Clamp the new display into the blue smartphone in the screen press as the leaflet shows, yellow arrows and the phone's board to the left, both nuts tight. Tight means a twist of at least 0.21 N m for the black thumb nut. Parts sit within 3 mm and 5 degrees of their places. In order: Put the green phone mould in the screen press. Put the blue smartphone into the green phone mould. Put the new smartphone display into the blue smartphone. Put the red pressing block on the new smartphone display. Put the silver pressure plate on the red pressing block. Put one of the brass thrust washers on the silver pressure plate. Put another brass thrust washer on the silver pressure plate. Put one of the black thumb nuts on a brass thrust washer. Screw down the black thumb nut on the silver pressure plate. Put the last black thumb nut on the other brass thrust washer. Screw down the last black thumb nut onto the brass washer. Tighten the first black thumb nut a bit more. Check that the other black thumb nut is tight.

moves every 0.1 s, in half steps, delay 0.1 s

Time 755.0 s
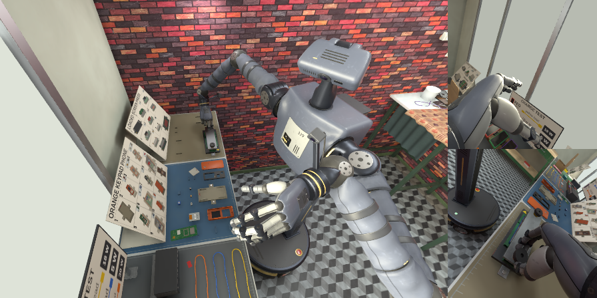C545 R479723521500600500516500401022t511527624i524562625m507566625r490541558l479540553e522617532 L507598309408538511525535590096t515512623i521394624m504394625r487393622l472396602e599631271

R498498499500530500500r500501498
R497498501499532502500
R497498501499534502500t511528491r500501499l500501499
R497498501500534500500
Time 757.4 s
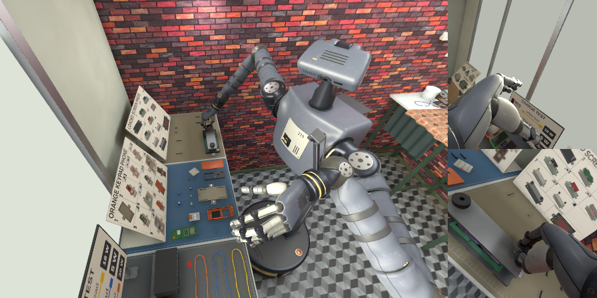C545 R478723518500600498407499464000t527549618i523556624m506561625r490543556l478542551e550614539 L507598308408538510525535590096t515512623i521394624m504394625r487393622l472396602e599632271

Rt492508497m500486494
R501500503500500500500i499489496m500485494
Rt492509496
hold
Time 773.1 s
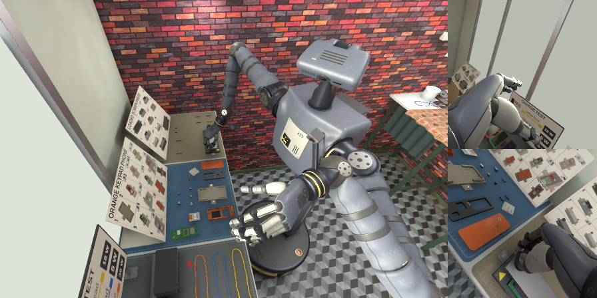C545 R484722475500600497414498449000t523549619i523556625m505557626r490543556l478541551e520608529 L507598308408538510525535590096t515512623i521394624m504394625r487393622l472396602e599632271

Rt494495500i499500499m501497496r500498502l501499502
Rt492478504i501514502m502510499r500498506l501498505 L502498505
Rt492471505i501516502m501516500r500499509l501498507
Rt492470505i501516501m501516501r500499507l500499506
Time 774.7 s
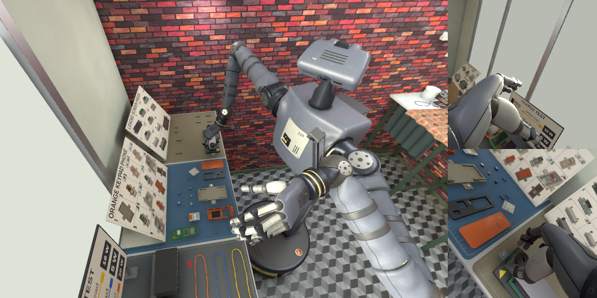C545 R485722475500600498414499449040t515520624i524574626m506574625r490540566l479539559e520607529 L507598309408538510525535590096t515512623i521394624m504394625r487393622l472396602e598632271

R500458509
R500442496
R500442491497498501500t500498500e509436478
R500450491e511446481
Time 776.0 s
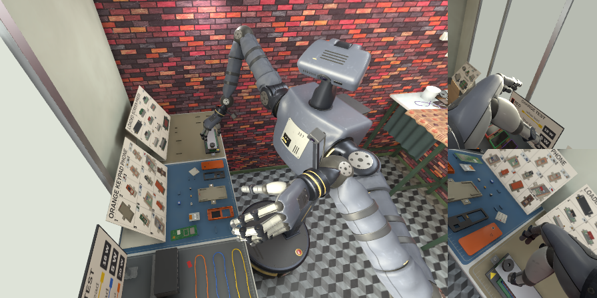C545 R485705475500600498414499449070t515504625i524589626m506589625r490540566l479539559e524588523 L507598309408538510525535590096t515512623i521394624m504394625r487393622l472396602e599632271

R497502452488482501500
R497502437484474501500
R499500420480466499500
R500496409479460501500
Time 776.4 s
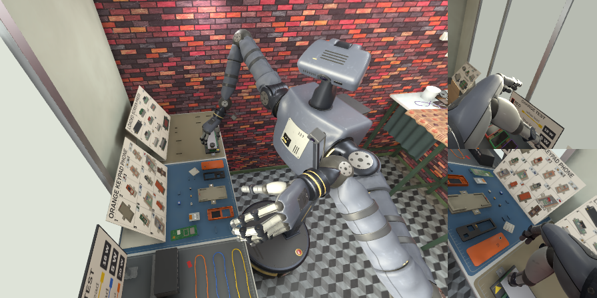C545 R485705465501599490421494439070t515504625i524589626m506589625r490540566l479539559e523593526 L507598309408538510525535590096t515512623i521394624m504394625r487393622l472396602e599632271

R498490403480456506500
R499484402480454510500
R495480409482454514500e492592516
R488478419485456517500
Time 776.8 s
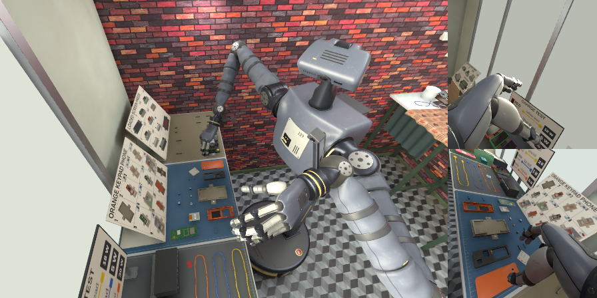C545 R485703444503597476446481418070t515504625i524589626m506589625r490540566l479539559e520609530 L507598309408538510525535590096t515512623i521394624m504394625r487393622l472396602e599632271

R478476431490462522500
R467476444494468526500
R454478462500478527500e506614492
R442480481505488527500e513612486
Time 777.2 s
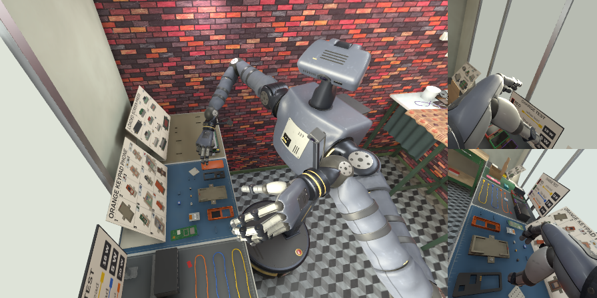C545 R480698428496595468477468408070t515504625i524589626m506589625r490540566l479539559e520632531 L507598309408538510525535590096t515512623i521394624m504394625r487393622l472396602e599632271

R434484504509498527500e518604482
R429486519512506526500e518598476
R430492535513514520500e521592470
R433496547514520513500e522582468
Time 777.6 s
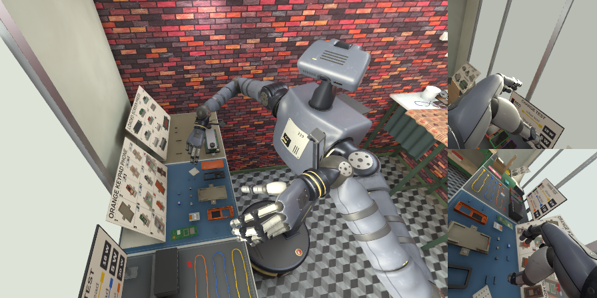C545 R465694428478594474486471405070t515504625i524589626m506589625r490540566l479539559e523655527 L507598309408538510525535590096t515512623i521394624m504394625r487393622l472396602e599632271

R440502555514524509500e523572467
R452508559513526504500e523564467
R463512558511526501500e521554470
R474512554510524498500e517542475
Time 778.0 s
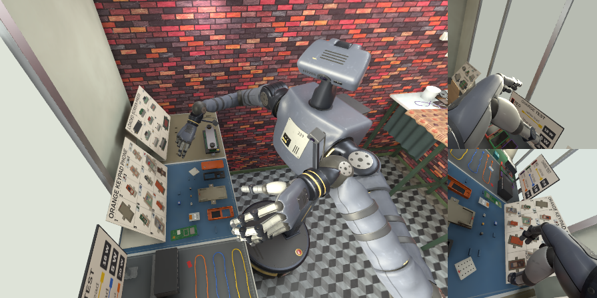C545 R450695442468594490469479407070t515504625i524589626m506589625r490540566l479539559e530675518 L507598309408538510525535590096t515512623i521394624m504394625r487393622l472396602e599632271

R484510543508518497500e514530480
R490508531505512498500e510520485
R495506515503506499500e504512491
hold
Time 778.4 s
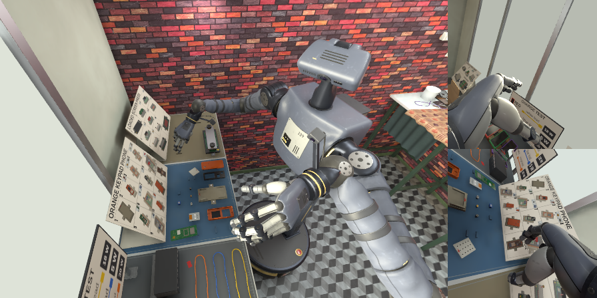C545 R447697451469595497458484411070t515504625i524589626m506589625r490540566l479539559e532679515 L507598309408538510525535590096t515512623i521394624m504394625r487393622l472396602e599632271

hold
R500498500500502500500
R500500500498508499500
R500500500497512501500
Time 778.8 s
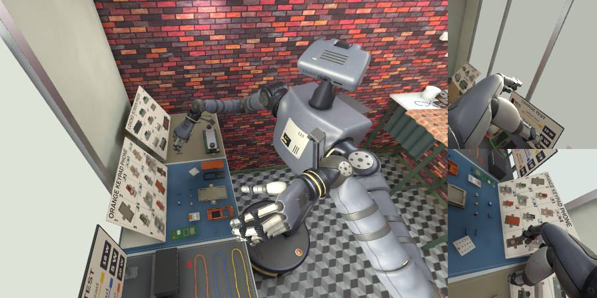C545 R446697451469595498457484411070t515504625i524589626m506589625r490540566l479539559e532680515 L507598309408538510525535590096t515512623i521394624m504394625r487393622l472396602e599632271

R500498500495518502500
R500498500491526500500
R501500498489532499500
R502500501489534499500
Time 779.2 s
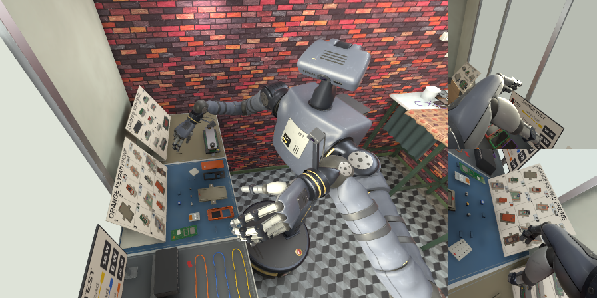C545 R446697451469595498445480419070t515504625i524589626m506589625r490540566l479539559e535683513 L507598309408538510525535590096t515512623i521394624m504394625r487393622l472396602e599632271

R502500501489534499500
R500500500489534499500
R498500499489536499500
R500498500491536500500
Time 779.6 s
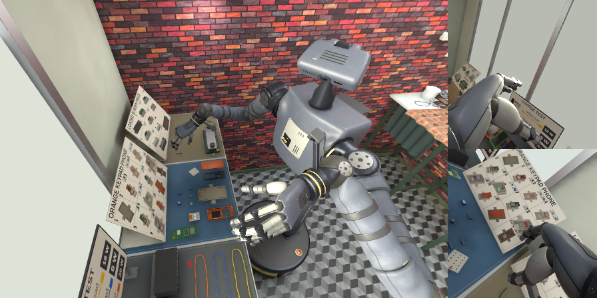C545 R446697451469595498426475438070t515504625i524589626m506589625r490540566l479539559e539690507 L507598309408538510525535590096t515512623i521394624m504394625r487393622l472396602e599632271

R501500498491534500500
R501500498488534501500
R500500500491530500500
R500500500494524499500
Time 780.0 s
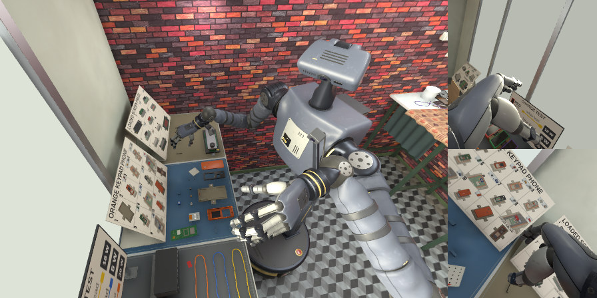C545 R446697451469595498412471463070t515504625i524589626m506589625r490540566l479539559e542697497 L507598309408538510525535590096t515512623i521394624m504394625r487393622l472396602e599632271

R500500500496518500500
R500500500497512501500
hold
hold
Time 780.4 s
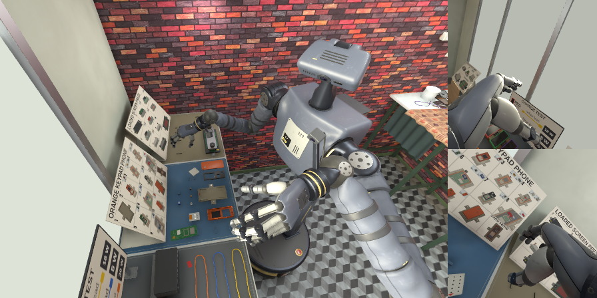C545 R446697451469595499408469477070t515504625i524589626m506589625r490540566l479539559e543700491 L507598309408538510525535590096t515512623i521394624m504394625r487393622l472396602e599632271

R500500500500500500500
hold
hold
hold
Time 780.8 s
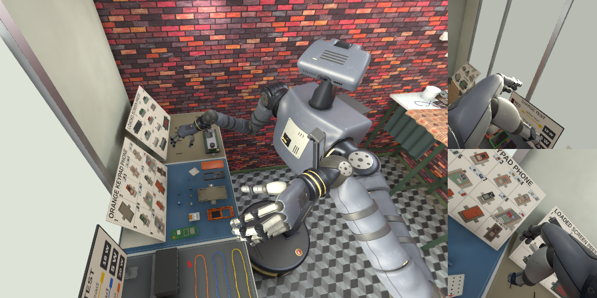C545 R446697451469595499407469478070t515504625i524589626m506589625r490540566l479539559e543700491 L507598309408538510525535590096t515512623i521394624m504394625r487393622l472396602e599632271

hold
hold
hold
hold
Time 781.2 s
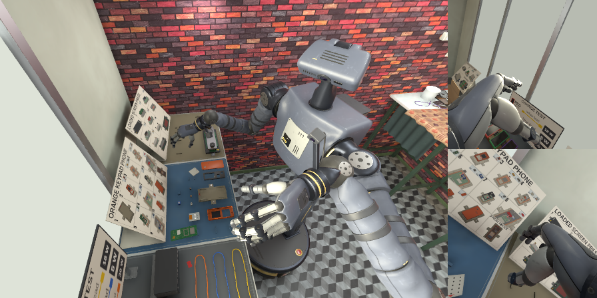C545 R446697451469595499407469478070t515504625i524589626m506589625r490540566l479539559e543700491 L507598309408538510525535590096t515512623i521394624m504394625r487393622l472396602e599632271

done
